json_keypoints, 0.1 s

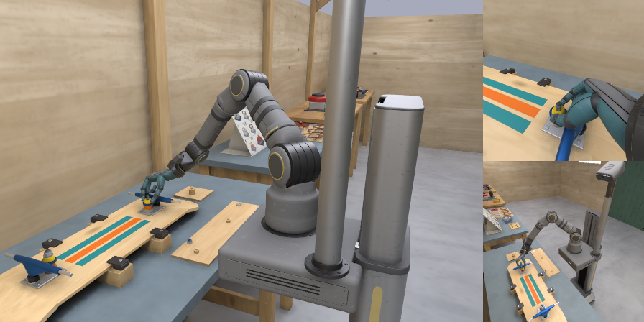R 543 -61 98, 1 64 -77, 100 0 0, 12, tips 14 23 105, 13 57 106, 6 37 56. Base. Camera -159 841 559, 37 -88 -29, -92 -39 1
{"arm": {"points": [542.0, -137.6, 190.0, 526.8, -60.7, 97.7, 558.4, -60.9, 97.8], "thumb": [13.6, 22.5, 104.5], "index": [12.8, 56.8, 105.7], "middle": [5.6, 36.7, 56.3]}, "base": [0.0, 0.0, 0.000]}

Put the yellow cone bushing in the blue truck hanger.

{"arm": {"points": [542.0, -137.5, 190.0, 525.6, -60.6, 97.8, 559.7, -60.8, 97.9], "thumb": [13.6, 21.1, 104.5], "index": [12.7, 59.3, 105.9], "middle": [5.5, 36.7, 57.8]}, "base": [0.0, -0.1, 0.000]}
